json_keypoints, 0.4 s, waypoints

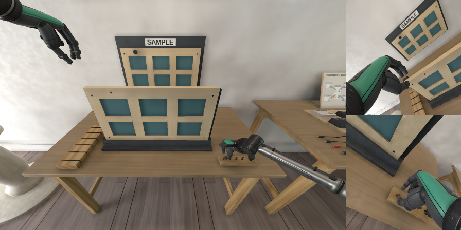R 541 -286 806, -1 1 -100, 100 -1 -1, 13, tips 15 27 124, 15 66 125, 6 44 75, -10 40 66, -21 39 59. L 555 332 1286, 30 0 -95, -95 5 -30, 17, tips 15 -31 124, 24 -63 125, 6 -63 125, -10 -40 66, -21 -39 59. Base. Head 0 28. Camera 137 0 1338, 83 0 -56, 0 -100 0
{"right": {"points": [542.3, -287.5, 925.7, 525.0, -286.1, 805.8, 557.7, -286.3, 805.6], "thumb": [15.1, 27.1, 124.1], "index": [15.3, 65.8, 125.1], "middle": [6.1, 43.9, 74.5], "ring": [-9.8, 40.1, 66.0], "little": [-21.4, 39.0, 59.5]}, "left": {"points": [519.4, 331.9, 1400.5, 537.5, 333.0, 1280.4, 573.1, 330.9, 1291.6], "thumb": [15.0, -30.8, 124.0], "index": [23.7, -63.4, 125.3], "middle": [5.9, -63.1, 125.4], "ring": [-9.6, -40.0, 66.1], "little": [-21.3, -39.1, 59.4]}, "base": [0.0, 0.0, 0.000], "head": [0.000, 0.488]}

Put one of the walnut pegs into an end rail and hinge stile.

{"right": {"points": [543.6, -288.2, 903.7, 530.1, -288.4, 783.7, 557.3, -288.5, 783.7], "thumb": [15.1, 32.1, 124.0], "index": [15.3, 61.8, 125.1], "middle": [6.0, 43.8, 74.9], "ring": [-9.8, 40.0, 66.6], "little": [-20.9, 39.0, 60.2]}, "left": {"points": [519.5, 332.0, 1400.4, 537.4, 333.1, 1280.3, 573.4, 331.0, 1291.6], "thumb": [14.9, -30.6, 124.0], "index": [23.8, -63.7, 125.3], "middle": [5.9, -63.2, 125.3], "ring": [-9.6, -40.2, 65.9], "little": [-21.1, -39.0, 59.6]}, "base": [-0.1, 0.1, 0.000]}
